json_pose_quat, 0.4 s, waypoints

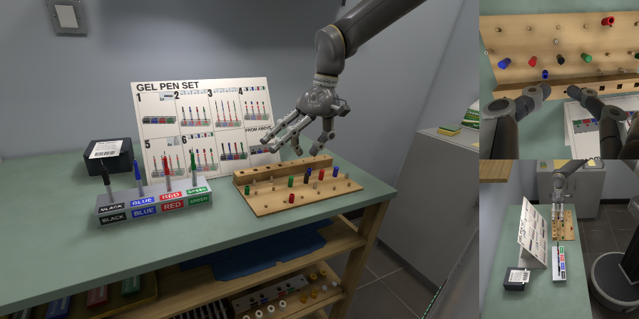R 543 -354 101, 3 11 -99, 36 93 11, 23, tips 0 -24 176, 30 125 157, 0 22 178, -30 125 157. Camera 169 194 389, 69 -56 -46, -62 -79 3
{"arm": {"position": [0.543, -0.354, 0.101], "rotation": [0.007, 0.182, 0.982, 0.057], "gripper": 0.023, "thumb": [0.000, -0.024, 0.176], "index": [0.030, 0.125, 0.157], "middle": [0.000, 0.022, 0.178], "ring": [-0.030, 0.125, 0.157]}}

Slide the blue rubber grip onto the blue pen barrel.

{"arm": {"position": [0.537, -0.374, 0.073], "rotation": [0.008, 0.182, 0.982, 0.053], "thumb": [0.000, -0.025, 0.176]}}
